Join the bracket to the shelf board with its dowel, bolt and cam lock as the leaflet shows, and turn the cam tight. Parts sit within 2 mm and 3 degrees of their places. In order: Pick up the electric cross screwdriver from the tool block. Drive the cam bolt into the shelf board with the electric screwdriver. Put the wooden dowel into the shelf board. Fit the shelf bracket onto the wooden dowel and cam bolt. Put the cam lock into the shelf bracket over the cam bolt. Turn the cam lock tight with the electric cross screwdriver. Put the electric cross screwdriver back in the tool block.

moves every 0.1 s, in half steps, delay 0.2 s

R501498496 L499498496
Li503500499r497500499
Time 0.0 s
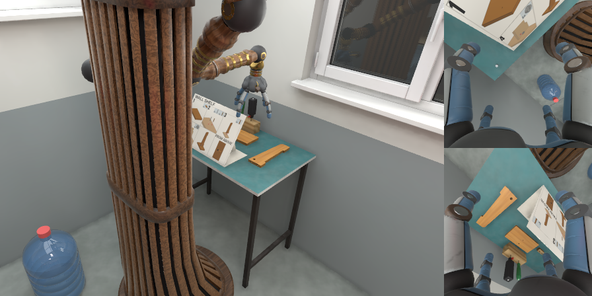C530 R548661637500600500428500569195t500390679i609500679m500609679r391500679e471596566 L432675681500600500572500431195t500610679i610500679m500390679r390500679e362610604

Li513500495r487500495
L501498498i523500489r477500489
Li529500483r471500483
Li523500484r477500484
R499498498 Li513500490r487500490
Li506500495r494500495
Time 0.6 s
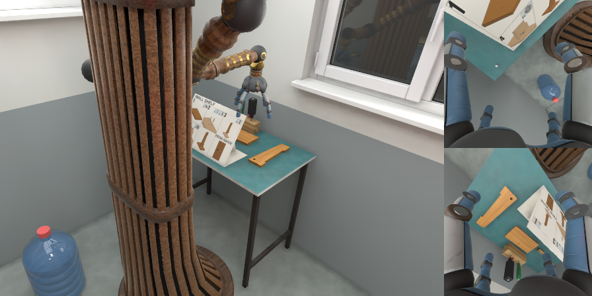C530 R548661637500600500428500569195t500390679i609500679m500609679r391500679e471596566 L432675681500600500572500431195t500610679i637500666m500390679r363500666e362610604

Li505500496r495500496
Li503500497r497500497
B501501504
B503505515
Li503500497r497500497 B507510529
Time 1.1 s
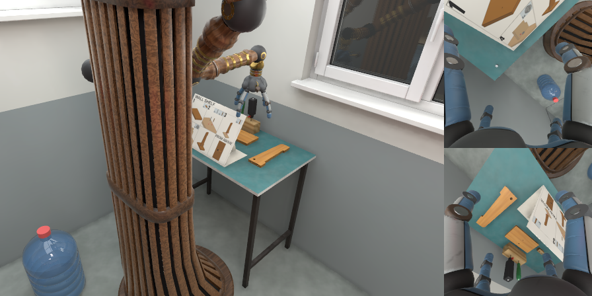C530 R548661637500600500428500569195t500390679i609500679m500609679r391500679e471596566 L432675681500600500572500431195t500610679i645500659m500390679r355500659e362610604

B510515543
B512519554
B513522562
B514523568
B514524571
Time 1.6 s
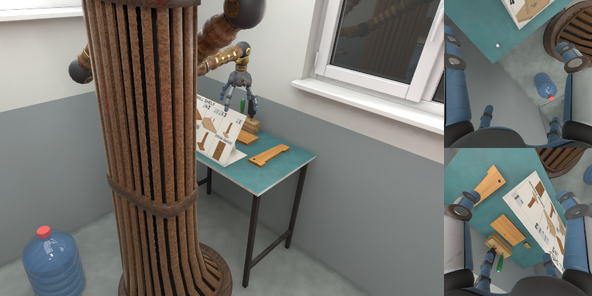C530 R526661658500600500418500557195t500390679i609500679m500609679r391500679e463596575 L406675684500600500582500443195t500610679i643500660m500390679r357500660e350610598

B514524570
B514522566
B512520559
B510517549
B508512537
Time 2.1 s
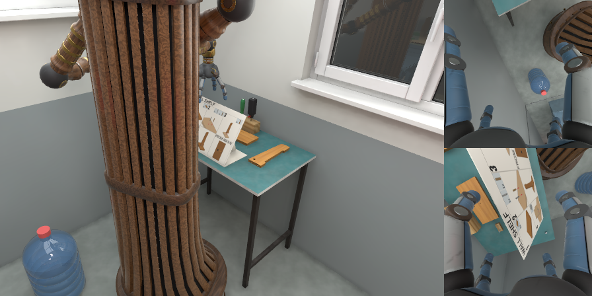C530 R483661684500600500406500534195t500390679i609500679m500609679r391500679e444596588 L360675678500600500594500466195t500610679i643500660m500390679r357500660e328610581

B505507523
hold
hold
hold
R500500498
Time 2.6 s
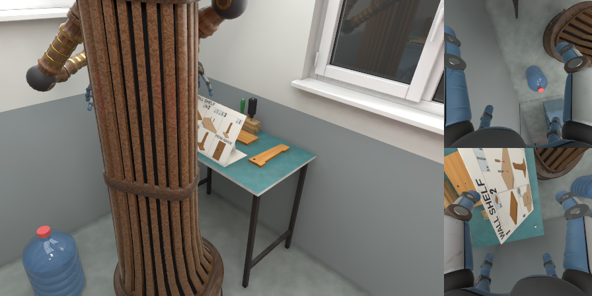C530 R466661691501600500403501525195t500390679i609500679m500609679r391500679e434596592 L344675673501600500597499475195t500610679i643500660m500390679r357500660e320610571

hold
hold
hold
hold
hold
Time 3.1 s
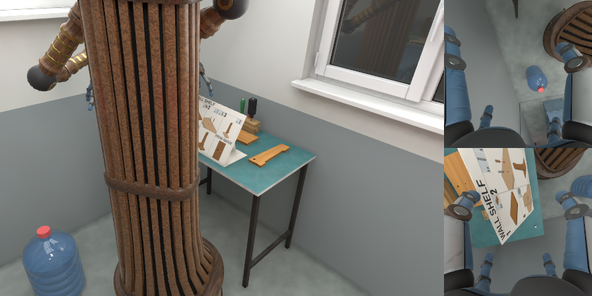C530 R466661691500600500403500525195t500390679i609500679m500609679r391500679e434596592 L344675673500600500597500475195t500610679i643500660m500390679r357500660e320610572

R509490514t500503500i497500500m500497500r503500500 Lt500496500i503500497m500503500r497500497
R517484533t500509500i491500500m500491500r509500500 Lt500491500m500509500
R530480550500506500500t500512500i488500500m500488500r512500500 Lt500488500m500512500
R540478558502512498500t500510500i489500500m500489500r511500500e517472563 Lt500490500i503500497m500511500
R551476556504520499500t500507500i489500500m500489500r511500500e517470561 Lt500493500m500511500
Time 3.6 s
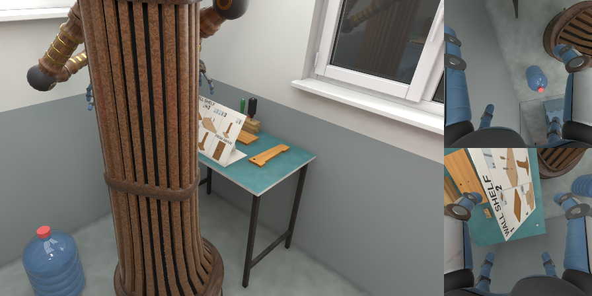C530 R469659696500600499403500525187t500397679i603500679m500603679r397500679e435595596 L344675673500600500597500475186t500603679i643500661m500397679r357500661e320610572

R559480546504528499500t500505500i489500500m500489500r511500500e518474555 Lt500495500m500511500
R568484537507534497500t500505500i489500500m500489500r511500500e520480547 Lt500495500m500511500
R571488532507540495500t500506500i489500500m500489500r511500500e522484542 Lt500494500m500511500
R570492526507542495500t500508500i489500500m500489500r511500500e523486536 Lt500493500m500511500
R571496520509544498500t500508500i489500500m500489500r511500500e522490531 Lt500492500m500511500
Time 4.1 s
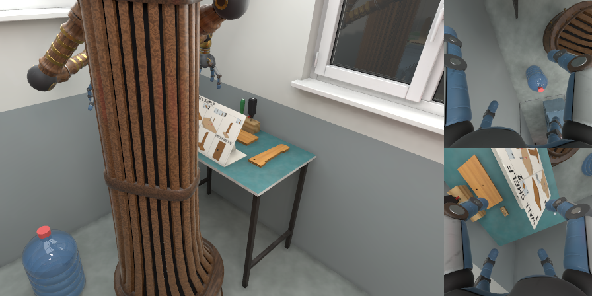C530 R484654710502600502413501549157t500409679i586500679m500586679r414500679e441588612 L344675673500600500597500475157t500591679i642500661m500414679r358500661e320610572

R571500514509544498500t500509500i489500500m500489500r511500500e519492527 Lt500492500m500512500
R570502509509544498500t500509500i489500500m500489500r511500500e518494522 Lt500492500m500512500
R566500506509544498500t500509500i488500500m500488500r512500500e516494520 Lt500492500m500512500
R565502504509544498500t500509500i488500500m500488500r512500500e517494518 Lt500492500m500512500
R565504502509544498500t500509500i488500500m500488500r512500500e517496518 Lt500492500m500512500
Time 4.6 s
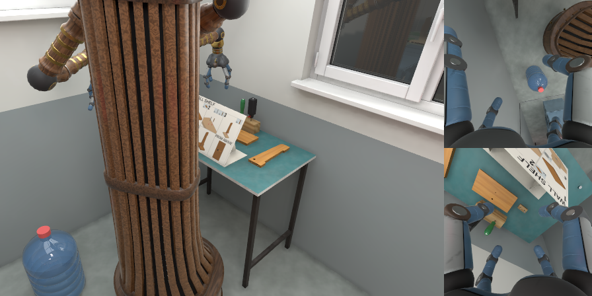C530 R504654716506600507441498581127t500422679i569500679m500569679r431500679e446585620 L344675673500600500597500475128t500579679i642500661m500431679r358500661e320610572

R565504502509544498500t500511500i487500500m500488500r513500500e518496518 Lt500491500m500512500
R565504502510544500500t500512500i487500500m500487500r513500500e520496519 Lt500489500m500513500
R567504504510544500500t500512500i487500500m500487500r513500500e520492521 Lt500488500m500513497
R567506504510544500500t500513500i487500500m500487500r513500500 Lt500488500m500513492
R567506504510544500500t500513500i489500500m500488500r507500500 Lt500487499m500512488
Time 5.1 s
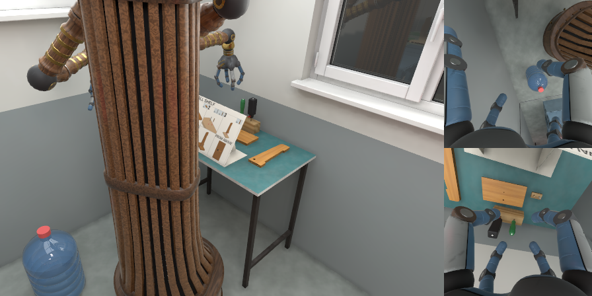C530 R522656717511599511481491598093t500439679i550500679m500551679r450500679e451584625 L344675673500600500597500475095t500564679i642500661m500450679r358500661e320609571

R572508506512544501500t500513499i494500499m500494499r506500499 Lt500487499m500512487
R574510506512544501500t500513499i496500499m500496499r505500499 Lt500487494m500511491
R577512511512540503500t500504498i492500497m500492497r509500497e538490531 Lt500489491m500511496
R577516515512536503500t500513494i477500490m500477490r525500490e544488532 Lt500490489m500510499
R572524518510532502500t500503501i500500501m500500501r500500501e549496527 Lt500489489m500506499
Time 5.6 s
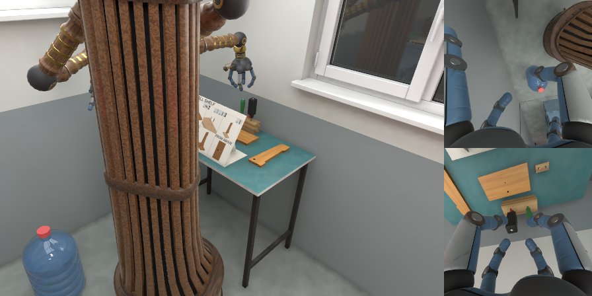C530 R541658720515598515523481595060t500459678i538500679m500538679r461500679e459583632 L344675673500600500597500475055t500544675i642500661m500469664r358500661e320610571

R563532520508526502500t500500502i507500503m500507503e552502524 Lt500489493m500506499
R546538516506518499500t500497503e544508516 Lt500492497
R529542508504510499500e533512507 Lt500494499m500504500
R514538503r498500500 Lt500496499m500502500
R504530499 Lt500496499
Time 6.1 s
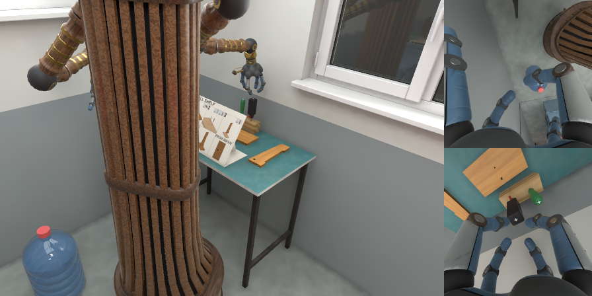C530 R558667726518597517547476585055t500462678i536500678m500536678r464500679e472581639 L344675673500600500597500475029t500528663i642500661m500479663r358500661e320610571

R501514496 Lt500495500
hold
R500498498502500500500 Lt500499500m500503499r497500497
Lt500496496i501500499m500509494r499500499
Lt500498499i504500496m500502499r497500497
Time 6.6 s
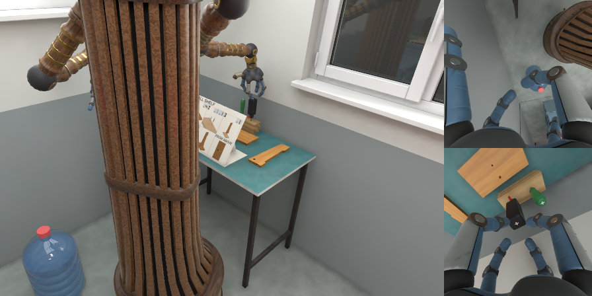C530 R559673726518597518547475585055t500462678i537500679m500537679r463500679e476584639 L344675673500600500597500475021t500521663i642500661m500480663r358500661e320610571

Lt500499501m500497502r495500496
R501498496 Li505500496
R501498494 L503496495
Li505500496
R503498497 Li502500498
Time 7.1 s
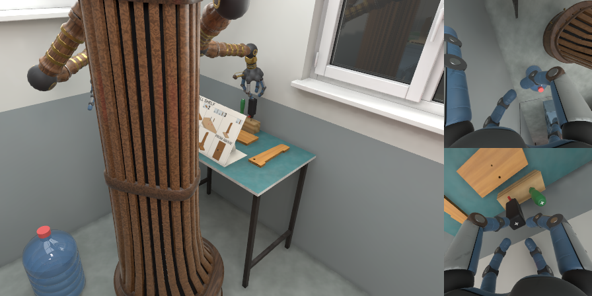C530 R559673726518597519547475585055t500462678i537500679m500537679r463500679e475584639 L344675673500600500597500475019t500520663i643500660m500481663r355500658e320610571

hold
Li501500499
R500506498
R500520498 Li503500497
R500534498
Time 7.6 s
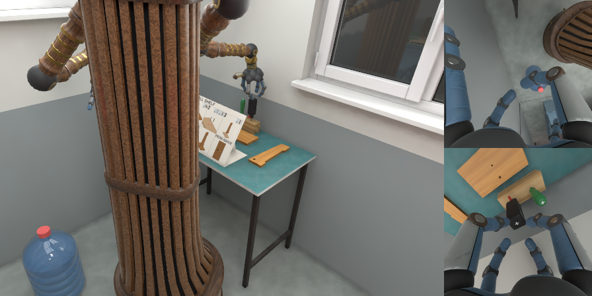C530 R559673726518597519547475585055t500462678i537500679m500537679r463500679e475584639 L344675673500600500597500475020t500520663i644500660m500480663r354500657e320610571

R500548498
R500554498e523514497
R500554498e525514499
R501554496e525516497
R501554494
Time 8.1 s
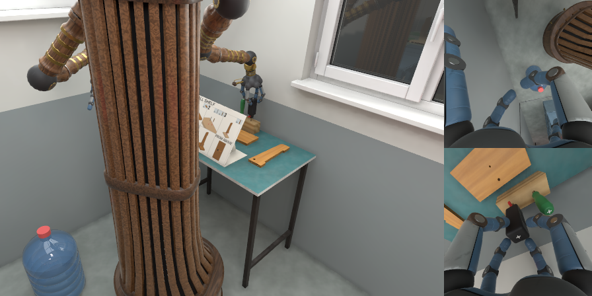C530 R559685726518597518547475585055t500462678i537500679m500537679r463500679e479588638 L344675673500600500597500475020t500520663i643500660m500480663r354500657e320610571

R500542498
R500530498
R501516496
R501504496
hold
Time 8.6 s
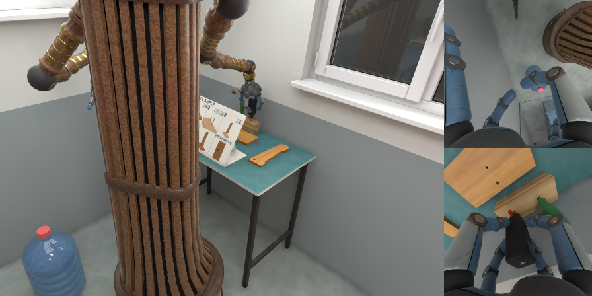C530 R559697726518597518547475585055t500462678i537500679m500537679r463500679e485592636 L344675673500600500597500475020t500520663i643500660m500480663r354500657e320610571

hold
hold
Rt500504500i495500500m500495500r505500500
hold
Rt500504500i495500500m500495500r505500500
Rt500504500i495500500m500495500r505500500
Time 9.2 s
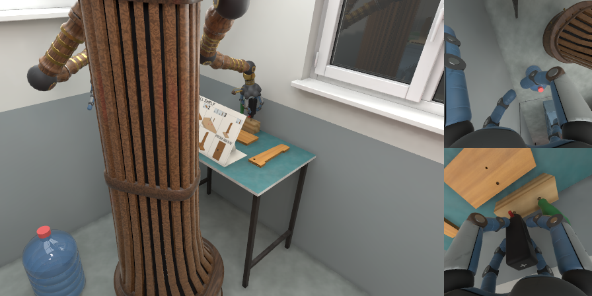C530 R559697726518597519547475585054t500463678i536500679m500536679r463500679e485592636 L344675673500600500597500475020t500520663i643500660m500480663r354500657e320610571

Rt500504500i495500500m500495500r505500500
Rt500504500i495500500m500495500r505500500
Rt500505498i491500496m500491496r509500496
Rt500519490i472500484m500472484r528500484
Rt500531481i457500469m500456469r543500469
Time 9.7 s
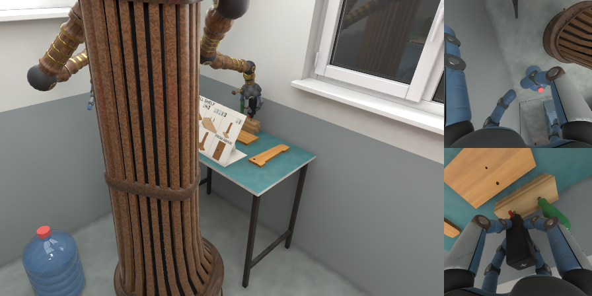C530 R559697726518597519547475585043t500468679i530500680m500531680r470500680e485592636 L344675673500600500597500475020t500520663i643500660m500480663r354500657e320610571

Rt500534478i453501465m500453465r547500465
Rt500532479m499454466r546499466
R502496498r545499467
hold
hold
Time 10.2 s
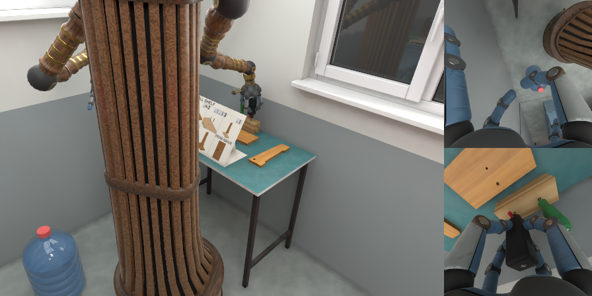C530 R558698726518597518547475585038t500471677i528499678m501528678r473501678e485592636 L344675673500600500597500475020t500520663i643500660m500480663r354500657e320610571

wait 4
R503494497
hold
hold
Ri454502466m497455466r545498467
hold
R500494498
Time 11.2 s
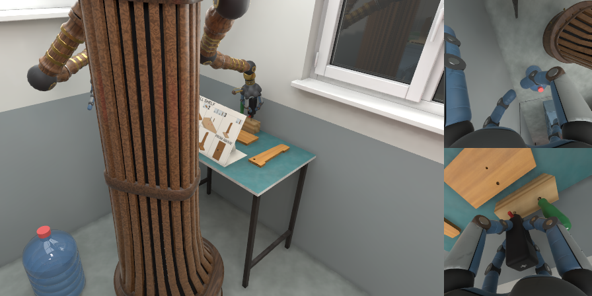C530 R559697726518597518547475585038t500471677i528499678m501528678r473501678e486592636 L344675673500600500597500475020t500520663i643500660m500480663r354500657e320610571

R500478498
R500460498
R501444496
R501436496e475476509
R503430497e477472513
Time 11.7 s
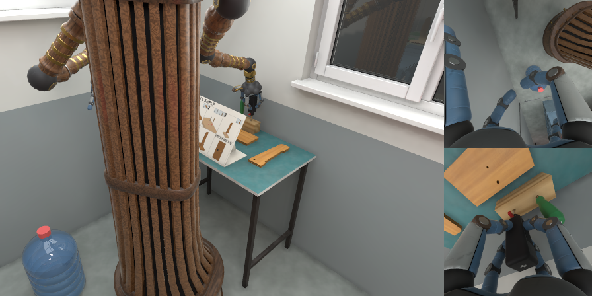C530 R559692726518597518547475585037t500471677i528500678m501528678r472501678e484591636 L344675673500600500597500475020t500520663i643500660m500480663r354500657e320610571

R497424497e473474510
R475422492500496500500e459476501
R443426491498490500500i454503466m497455467r545497467e443478491
R408448492498480500500e433488477
R382470498498470502500e434496467
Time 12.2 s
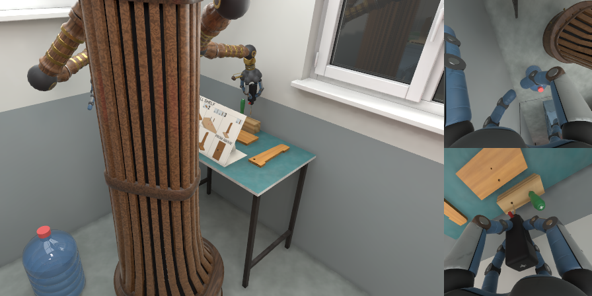C530 R555672726517597519545475586037t500471677i528500678m501528677r472501678e474585638 L345675673500600500597500475020t500520663i643500660m500480663r354500657e320610571

R374486507498464502500e444498467
R373494517498462502500e453498471
R374498521500462502500e460498475
R378502522500464500500e466498476
R390512517500472500500e474502480
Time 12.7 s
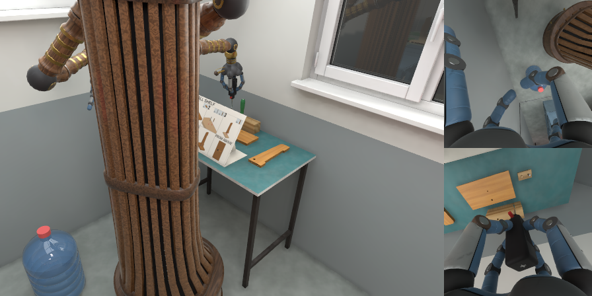C530 R522667729511597522517476596037t500471677i528500678m500528677r472500678e456584629 L344675673500600500597500475020t500520663i643500660m500480663r354500657e320609571

R408522510502482502500e483506484
R442542504502490502500e500512490
R476556499e515518497
R499550496e520518502
R503530497e514510503
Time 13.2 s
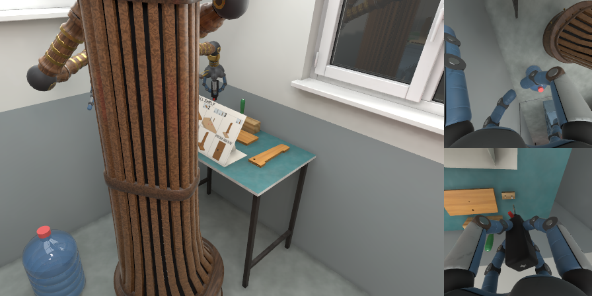C530 R497675733506597524498476597037t500471677i528500678m500528677r472500678e450585623 L344675673500600500597500475020t500520663i643500660m500480663r354500657e320610571

R503510497e508502502
Re503500503
hold
R501496496
hold
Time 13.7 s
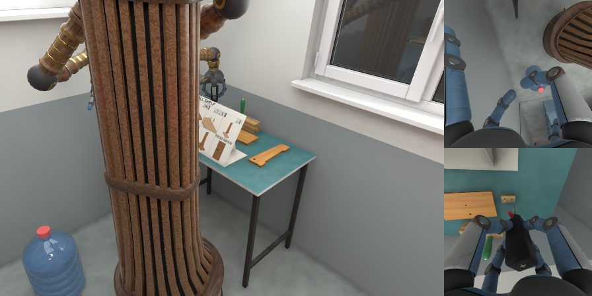C530 R497681733506597524498476597037t500471677i528500678m500528677r472500678e452588623 L345675673500600500597500475020t500520663i643500660m500480663r354500657e320609571

hold
R503498497
R503500497
hold
hold
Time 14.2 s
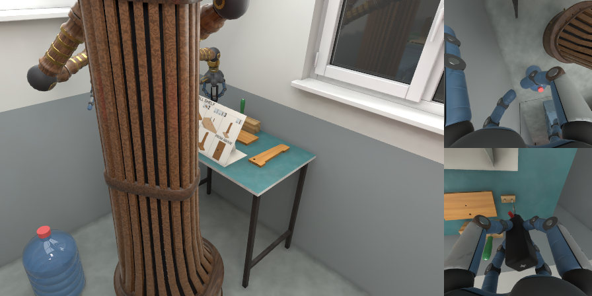C530 R497682733506597524498476597037t500471677i528500678m500528677r472500678e452588623 L344675673500600500597500475020t500520663i643500660m500480663r354500657e320610571

hold
R501504494
R502514492
R502516492
R501510494
R501506496
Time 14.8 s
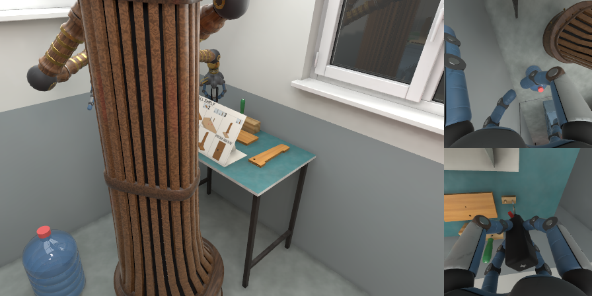C530 R497684732506597524498476597037t500471677i528500678m500528677r472500678e453589622 L344675673500600500597500475020t500520663i643500660m500480663r354500657e320610571

R501506496
R501508496
R503506497
R503504497
hold
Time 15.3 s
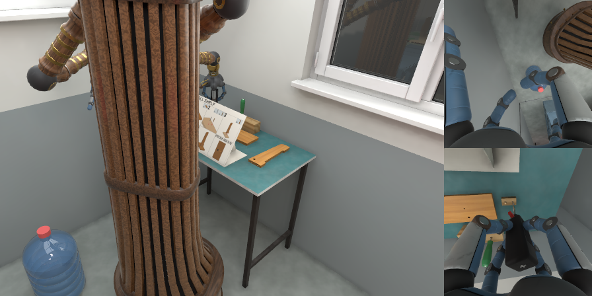C530 R497687732506597524498476597037t500471677i528500678m500528677r472500678e454591622 L344675673500600500597500475020t500520663i643500660m500480663r354500657e320610571

Rr545496467
R503498497
R503484497
R503468497
R500460498e489482506
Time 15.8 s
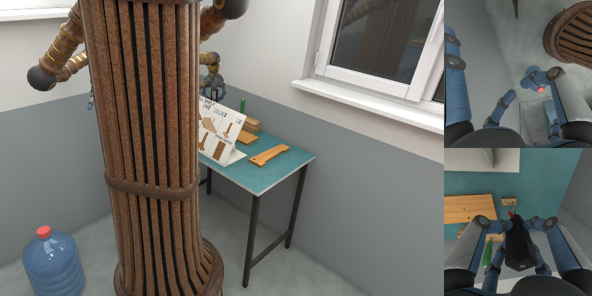C530 R497687732505597524498476597037t500471677i528500678m500528677r472500678e454591622 L344675673500600500597500475020t500520663i643500660m500480663r354500657e320610571

R498466498e489482506
R500478498
hold
R503496497
hold
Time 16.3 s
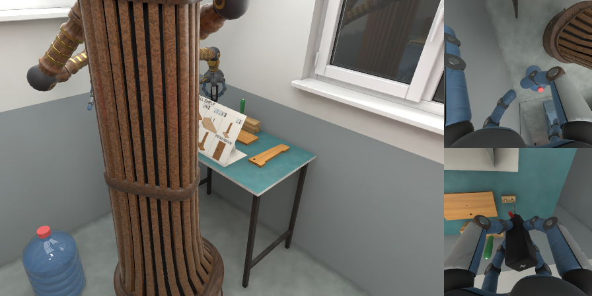C530 R497680732506597524498476597037t500471677i528500678m500528677r472500678e451588622 L344675673500600500597500475020t500520663i643500660m500480663r354500657e320610571

hold
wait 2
R501496496
R501496496
hold
hold
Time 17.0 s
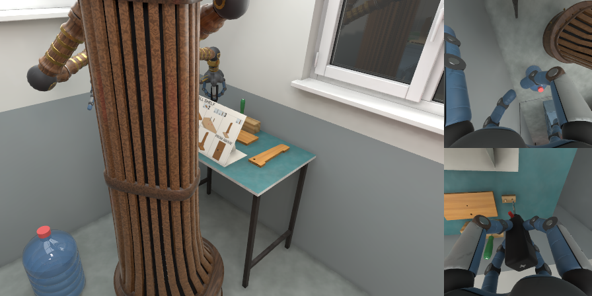C530 R497680732506597524498476597037t500471677i528500678m500528677r472500678e451588622 L344675673500600500597500475020t500520663i643500660m500480663r354500657e320610571

R503478497500502500500
R508462492500504500500
R528458475500512500500
R553464454498520500500e487494493
R578482435498528502500e492500492
R593500424498536502500e498508491
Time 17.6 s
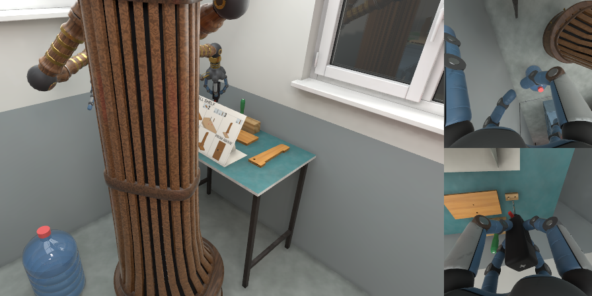C530 R502674728507597524505476597037t500471677i528500678m500528677r472500678e449587621 L344675673500600500597500475020t500520663i643500660m500480663r354500657e320610571

R597504421498540500500e501510494
R595498425498540500500m497456468e504506499
R588492435498534500500e509502506
R575490449498526500500e514500511
R550514468498516500500e517506508
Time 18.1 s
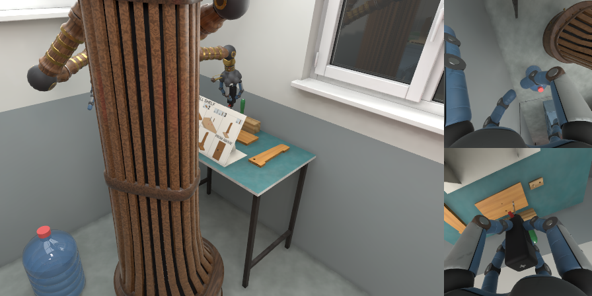C530 R526673708514597519537477590037t500471677i528500678m500528677r472500678e448589618 L345675673500600500597500475020t500520663i643500660m500480663r354500657e320610571

R529538482498510498500e518516502
R514540491e515516499
R503526497
R498510498
hold
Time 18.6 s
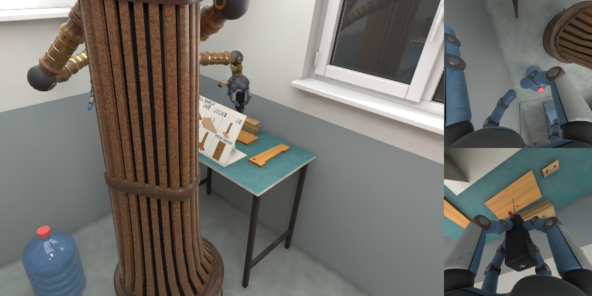C530 R536680702516597516547478585037t500471677i528500678m500528677r472500678e452592619 L344675673500600500597500475020t500520663i643500660m500480663r354500657e320610571

hold
hold
hold
R502498498
R503502497
R505512497
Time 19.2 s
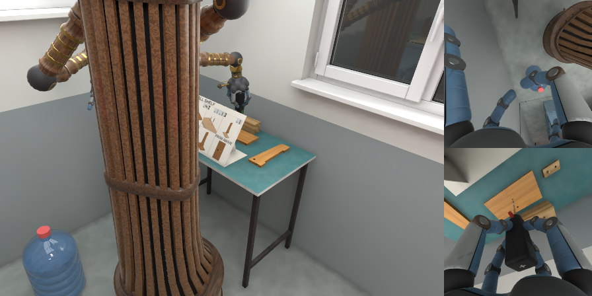C530 R536681702517597516547478585037t500471677i528500678m500528677r472500678e452592619 L344675673500600500597500475020t500520663i643500660m500480663r354500657e320610571

R505516497
R503512497
R503506497
R500504498
R500506498
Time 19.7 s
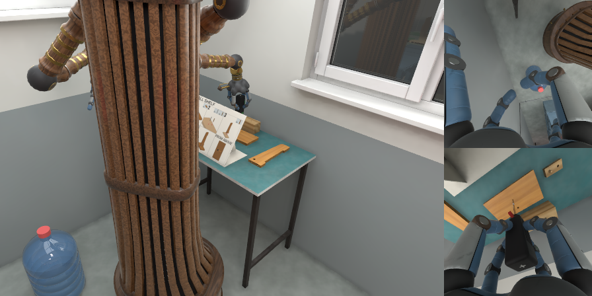C530 R537684702517597516547478585037t500471677i528500678m500528677r472500678e453594618 L344675673500600500597500475020t500520663i643500660m500480663r354500657e320610571

R500506498
R501504496
hold
hold
hold
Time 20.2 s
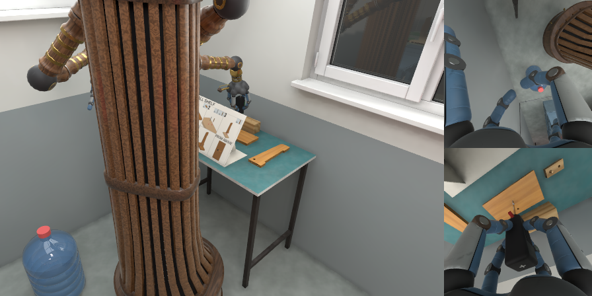C530 R536686703517597516547478585037t500471677i528500678m500528677r472500678e454595618 L344675673500600500597500475020t500520663i643500660m500480663r354500657e320610571

R502502498
R502508498
R503512497
R503514497i455501466m498456468r545497466
R503516497
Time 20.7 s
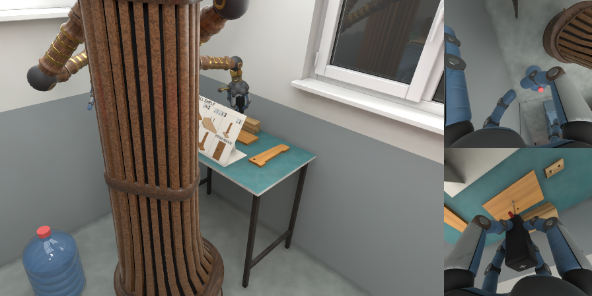C530 R536687703517597517547477585037t500471677i528500677m500528677r472500678e454595618 L344675673500600500597500475020t500520663i643500660m500480663r354500657e320610571

R501518496500502502500
Rm498456470
R501518494i455500467m500455467r545500467
hold
hold
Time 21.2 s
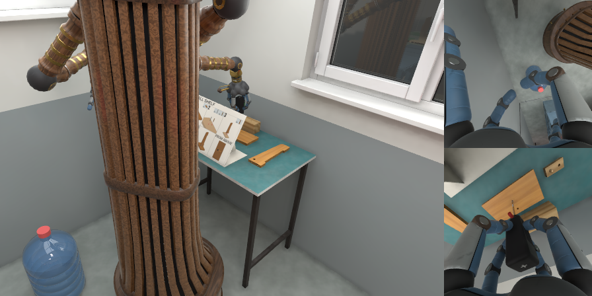C530 R537687703517597517547477585037t500471677i528500677m501528677r473501677e454595618 L344675673500600500597500475020t500520663i643500660m500480663r354500657e320610572

hold
hold
hold
hold
hold
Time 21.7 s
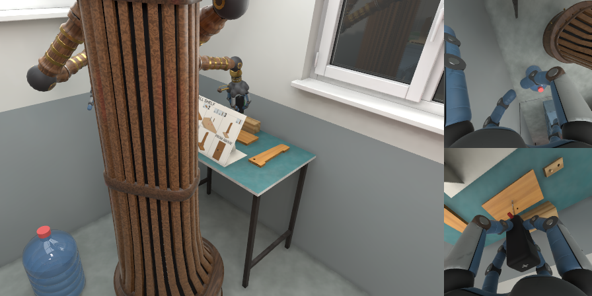C530 R536687703517597517548477585037t500472677i529499677m503528677r474502676e454595618 L344675673500600500597500475020t500520663i643500660m500480663r354500657e320610572

hold
hold
hold
hold
hold
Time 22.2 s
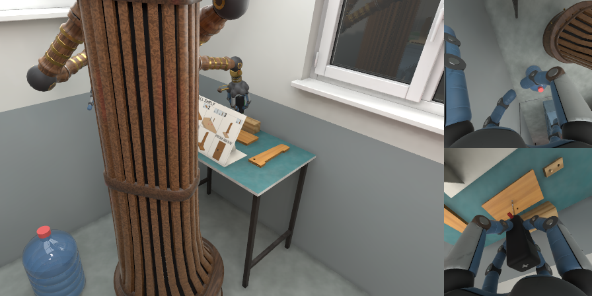C530 R536687703517597517548477585037t500472677i529499677m503528677r474502676e454595618 L344675673500600500597500475020t500520663i643500660m500480663r354500657e320610572

hold
hold
hold
hold
hold
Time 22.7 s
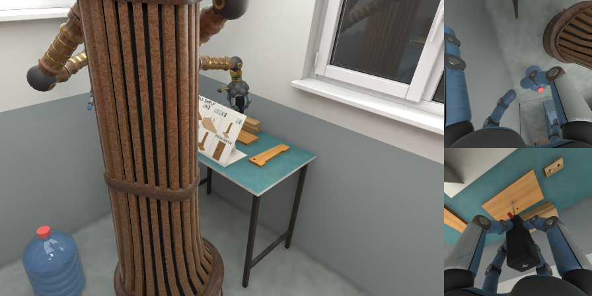C530 R536687703517597517548477585037t500472677i529499677m503528677r474502676e454595618 L344675673500600500597500475020t500520663i643500660m500480663r354500657e320610572

hold
hold
hold
hold
hold
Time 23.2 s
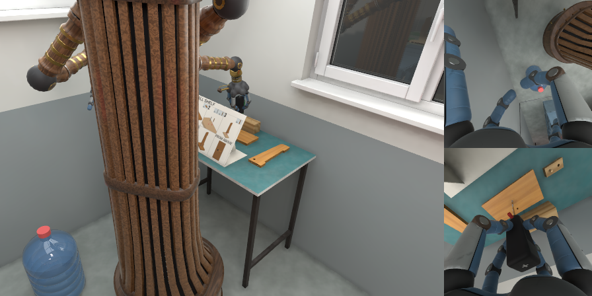C530 R536687703517597517548477585037t500472677i529499677m503528677r474502676e454595618 L344675673500600500597500475020t500520663i643500660m500480663r354500657e320610572

hold
hold
hold
hold
hold
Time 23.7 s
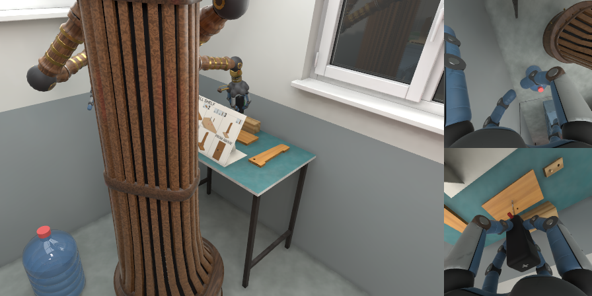C530 R536687703517597517548477585037t500472677i529499677m503528677r474502676e454595618 L344675673500600500597500475020t500520663i643500660m500480663r354500657e320610572

hold
hold
hold
R503522495
hold
